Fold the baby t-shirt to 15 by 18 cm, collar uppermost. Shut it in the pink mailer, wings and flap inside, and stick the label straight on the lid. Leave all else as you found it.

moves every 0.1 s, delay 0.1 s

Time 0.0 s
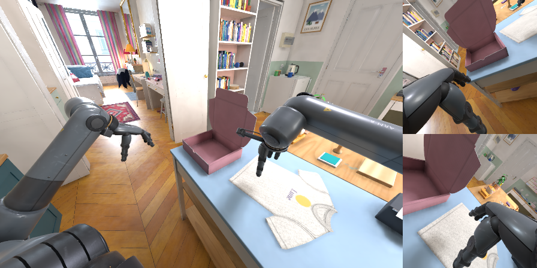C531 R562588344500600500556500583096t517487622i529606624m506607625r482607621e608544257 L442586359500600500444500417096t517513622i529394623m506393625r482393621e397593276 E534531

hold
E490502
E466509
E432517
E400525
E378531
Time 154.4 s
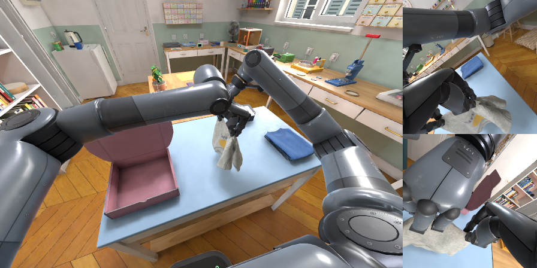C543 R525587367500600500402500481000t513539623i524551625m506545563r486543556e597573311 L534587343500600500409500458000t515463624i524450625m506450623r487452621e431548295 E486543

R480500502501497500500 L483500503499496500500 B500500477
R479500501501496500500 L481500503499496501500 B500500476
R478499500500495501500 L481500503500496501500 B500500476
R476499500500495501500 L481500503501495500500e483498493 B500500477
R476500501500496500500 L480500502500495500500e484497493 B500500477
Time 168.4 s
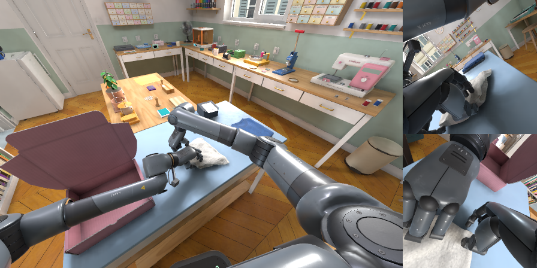C543 R483639365530594517417534455016t517524624i526569625m506543574r487541566e557587319 L498638345528592526433539437029t517476624i526430625m506430624r486432621e399592262 E486543

hold
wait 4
R497499498 L499499499
R495498497499500501500 L498498498500499500500
R495497497 L497497496500498500500
R496495498499500501500 L497497496e497499496
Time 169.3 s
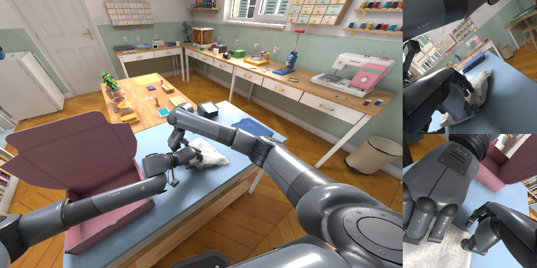C543 R482638364529594516417533455016t517524624i525568625m506544575r487540566e557587319 L498638344528592527433539437030t517477624i526430624m506430625r485430621e398592261 E486543

R497493499499500502500 L497496496500498500500e497497497
R498492500499500502500 L498495496e497499496
R500490500499501503500 L498495496500498500500e497501495
R503486503498501505500 L498494497499498501500
R508480508496502508500 L500492498498498502500
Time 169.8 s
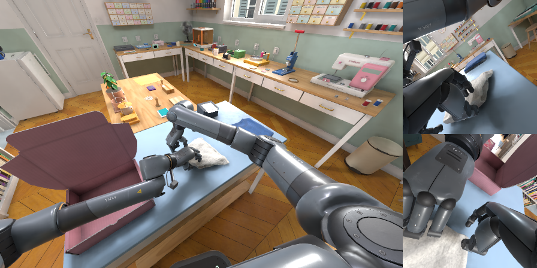C543 R480636364527595514416530454016t517524624i525568625m506544575r487540566e557586319 L497636342528592527435539435030t517477624i526430624m506430625r485430621e397592259 E486543

R515474515495503509500 L502491498497497503500
R521470522495504510500 L503490497496497503500
R525469526495504510500e514486504 L504488496496497504500
R527472526495504510500 L506488495495497504500
R526477525495504510500 L507487494495497504500
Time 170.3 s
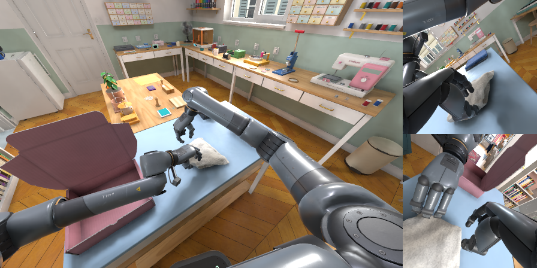C543 R488621373510599505410511458016t517524624i525568625m506544575r487540566e564582320 L497631340521595524437532429030t517477624i526430624m506430625r485430621e396588262 E486543

R525485523496503508500 L508486494496497504500
R524492520497502505500 L509486494496497503500
R523495518498502504500 L509486494496497503500
R522496516499502504500 L508486494496497503500
R522497514499502503500 L509486494497498503500
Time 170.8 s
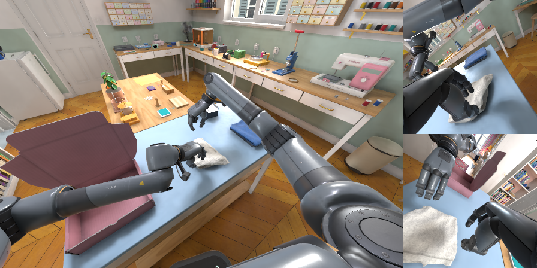C543 R501613384496600498407496463016t517524624i525568625m506544575r487540566e567577322 L501624337514598517440522423030t517477624i526430624m506430625r485430621e399584269 E486543

R521498512499502503500 L508488495497498503500
R518498511 L507489496497498502500
R514499509499501501500 L505491496498499501500
R507500504
hold
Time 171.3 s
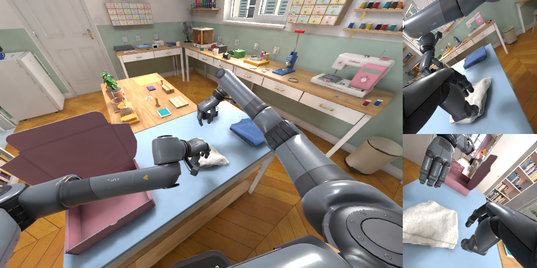C543 R511612391491600496407490466016t517524624i525568625m506544575r487540566e567574322 L505618335509599512442515420030t517477624i526430624m506430625r485430621e402581274 E486543

L500500500
hold
hold
R499503500501501500500t500501500 L507502504499500501500t500498500m500502500r500502500
R497506499501502499500t501504500i500498500 L515503508t500497499m500501499
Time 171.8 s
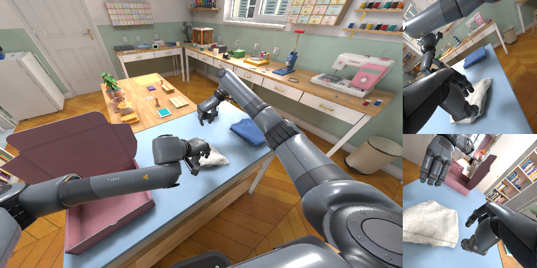C543 R512613391491600496406490466016t517524624i525568625m506544575r487540566e567574322 L505617335509599512442515420030t517477624i526430624m506430625r485430621e402581274 E486543

R496509499500503499500t501508499i500494499m500500498r500500498 L520504511499501501500t501489498i500505499m500503499r500502500
R496511499500503499500t500502500i500499500m500501500r500500501 L522504512498502502500t500498500i500503500m500502500
R495512498500504498500t500498500m500500501r500500501 L523506512498502502500t501494499i500503500m500502500
R495512498501504498500i500503501m500500501r500500501 L524507513498502501500t500504501i500499501m500500501
R496513498501504498500 L524508513497502501500i500500501
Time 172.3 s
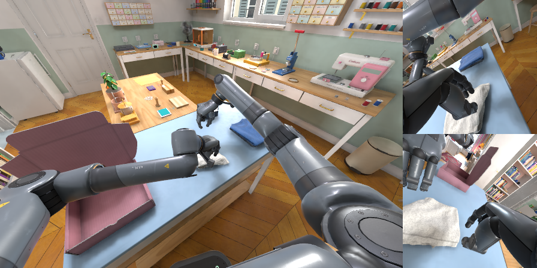C543 R510618390494600498404493472012t517527623i525567625m506544575r487540567e568577321 L516620341506599508440510421020t517470623i525434624m506433624r486433621e413581282 E486543

R496514499501504498500 L525509513497503502500
R495516499500505498500 L524510512498503502500e526495514
R495516498500505498500 L521512511498502502500
R496516499501505498500e504505497 L518512510497502502500m500500499
R496516499501505498500 L516512508498503502500
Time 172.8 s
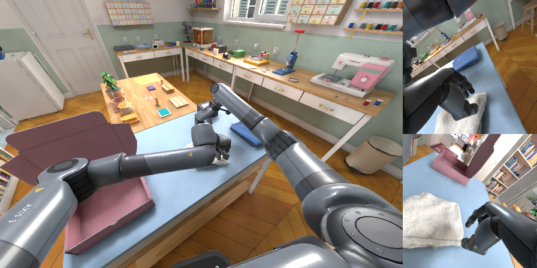C543 R507626390498600499402497480014t517525623i525568625m506544575r487540567e569582319 L528626348502600502436503423024t517473623i525433625m506433625r486433621e427579290 E486543

R497516499501504498500 L513513506499502501500
R498517499 L510515504499501501500
R498517500 L508515504
R498516500500501500500 L507515503
R499514500 L506515502
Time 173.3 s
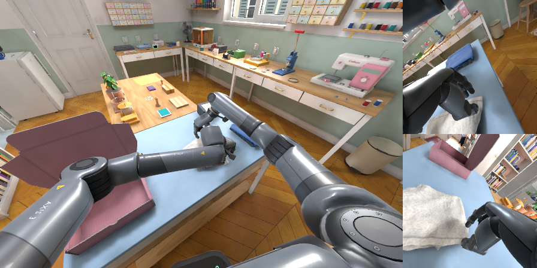C543 R506636389500600500401500485014t517525623i525568625m506544575r487540567e569585318 L534634351500600500434500425024t517474623i525433625m506433624r486433621e437581292 E486543

R500514500 L504515502
R499513500 L503515501
R499511500 L502514501
R499510500 L502512500
R500508500 L501510500
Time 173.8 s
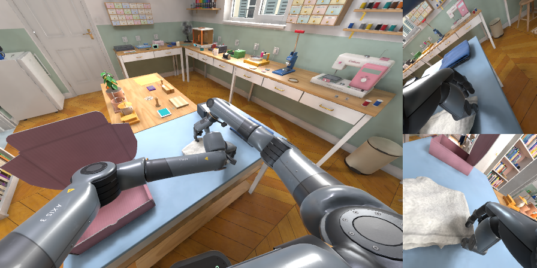C543 R506643389500600500401500486014t517525623i525568625m506544575r487540567e567587317 L536642352500600500434500425024t517474623i525433625m506433624r486433621e440584291 E486543

R500505499 L500506500
hold
R500501500
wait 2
R500502500 L500501500
R500503500 L500502500
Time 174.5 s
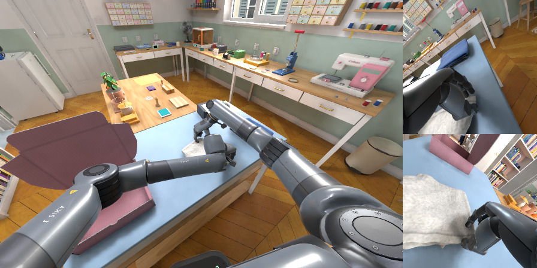C543 R506644390500600500401500485014t517525623i525567625m506544575r487540567e566588317 L537644352500600500434500425024t517474623i525433625m506433624r486433621e441586291 E486543

Ri500501500
hold
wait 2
L500501501
L500502501
hold
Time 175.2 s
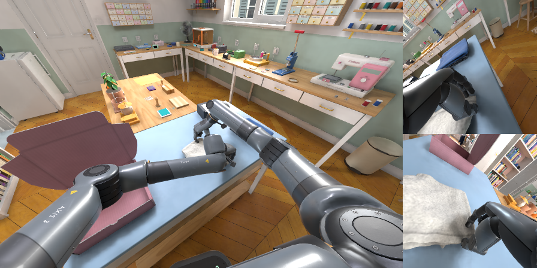C543 R506645390499600500401499485014t517525623i525567625m506544575r487540567e566588318 L537645352500600500434500425024t517474623i525433625m506433624r486433621e441586291 E486543

Lm500500501
hold
Rt499499500
Rt500502500i500499500 Lt500497500i500504499m500502500r500503500
Rt500505500i500496500 Lt500495500i499506499m500505500r500506500
hold
Rt500504500i500496500 Lt500496500i500504500m500504500r501506500
Rt500504500i500495500 Lt500496500i500503500m500504500r501506500
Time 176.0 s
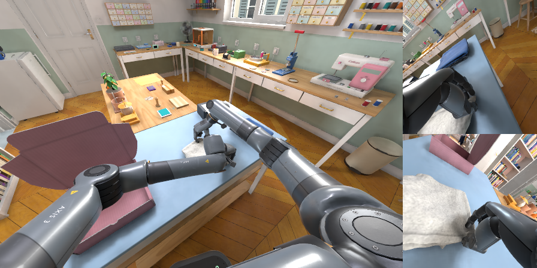C543 R506645390499600500401499485009t517529623i525565625m506544575r487540567e566588318 L537645352500600501434500425015t517469624i525439624m506438624r486438621e441586291 E486543

Rt500504500 Lt500496500i500503500m500504500r501506500
Rt500504500i500495500 Lt500495500i500504500m500504500r501506500
Rt500504500i500494500 Lt500495500m500504501r501506500
Rt500504500 Lt500495500i500504501m500504501r501506500
Rt500504500i500494500 Lt500494499i500504500m500504500r501506499
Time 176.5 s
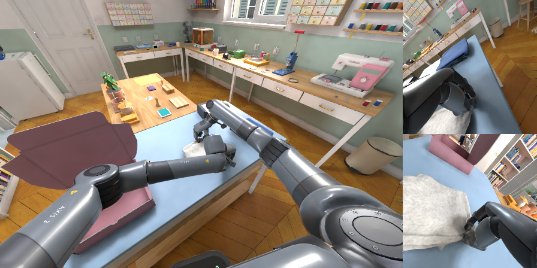C543 R506644390499600500401499485001t517534624i525559625m506544575r487540567e566588318 L537645352500600500434500425004t517464624i524444624m506444624r487447622e441586291 E486543

Rt500505500i500493500 Lt500494500i499506500m500505500
Rt500505500i499493499 Li499507499m500505500
Rt500505500i499491498 Lt500494500m500505500
Rt500506500i500495499 Lt501491497i499506498m500503499r500501500
Rt500507499 Lt502480493i499512496m500506497
